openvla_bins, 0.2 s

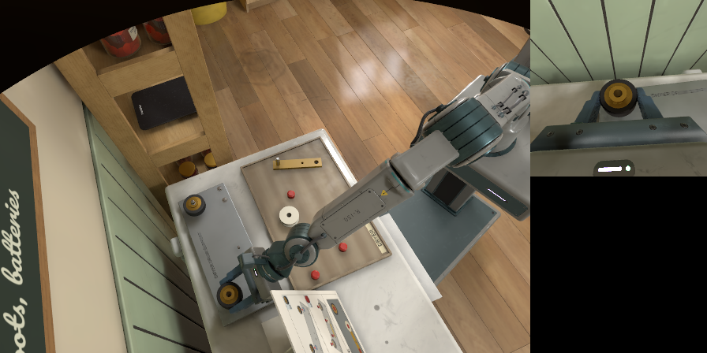R -78 269 832, -69 59 42, -38 -79 49, 57. Base. Camera 919, -8 -50 -86

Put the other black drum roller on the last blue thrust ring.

128 130 131 128 128 128 108 128 128 128
